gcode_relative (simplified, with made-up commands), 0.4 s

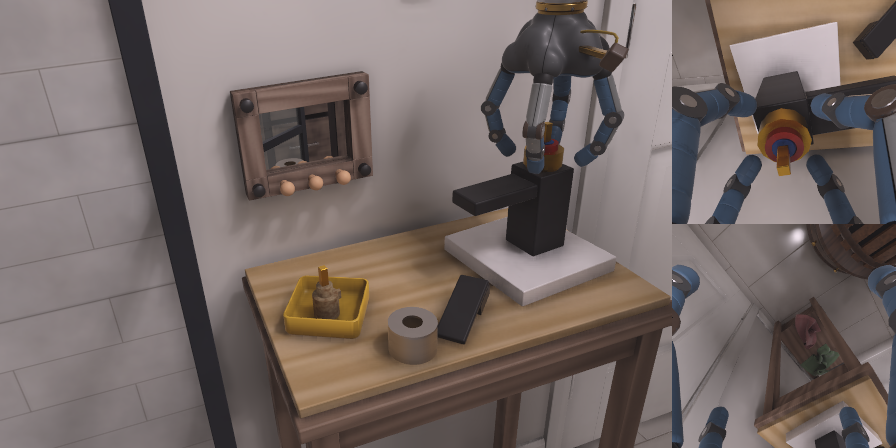R 496 -89 167, 0 0 -100, 0 100 0, 195, tips 0 -110 179, 109 0 179, 0 109 179, -109 0 179. L 639 222 192, 1 0 -100, -51 86 0, 78, tips 0 48 179, 49 0 179, 0 -49 179, -49 0 179. Base. Camera 112 815 485, 79 -39 -46, -48 -88 -7

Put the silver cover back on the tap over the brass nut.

T2 G91 G1 X-11.0 Y40.3 Z61.8 A0.0 B0.0 C0.0 S77.9
